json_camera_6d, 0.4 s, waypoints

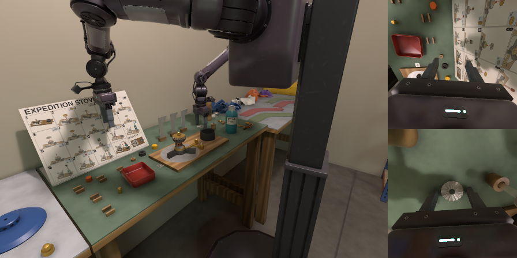R 46 -26 1223, 3 93 36, 59 27 -76, 67. L -346 -29 802, 3 93 36, -64 -26 72, 62. Base. Camera 434, -4 -93 -36
{"right": {"position": [0.046, -0.026, 1.223], "rotation": [0.808, -0.239, 0.539, 0.589, 0.273, -0.761], "gripper": 0.067}, "left": {"position": [-0.346, -0.029, 0.802], "rotation": [-0.764, 0.259, -0.591, -0.644, -0.256, 0.721], "gripper": 0.062}, "base": [0.000, 0.000, 0.000]}

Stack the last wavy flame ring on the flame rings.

{"right": {"position": [0.045, -0.026, 1.224], "rotation": [0.808, -0.240, 0.538, 0.588, 0.277, -0.760], "gripper": 0.040}, "left": {"position": [-0.346, -0.029, 0.803], "rotation": [-0.763, 0.258, -0.593, -0.645, -0.256, 0.720], "gripper": 0.062}, "base": [0.000, 0.000, 0.000]}
